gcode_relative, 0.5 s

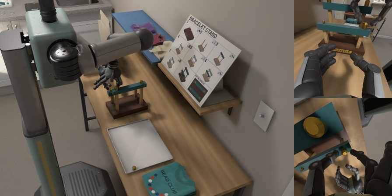R 340 100 155, -7 4 -100, -95 30 8, 28, tips 0 -20 145, 23 102 130, 0 26 147, -23 102 130. L 386 232 90, 20 -94 -26, -98 -21 0, 36, tips 0 28 144, 23 -26 147, 0 -26 146, -23 -26 146. Base. Camera -21 -1181 1113, 33 72 -61, 92 -39 3

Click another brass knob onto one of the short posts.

T1 G91 G1 X-2.8 Y1.5 Z11.2 A-0.1 B-1.2 C0.0 S28.0
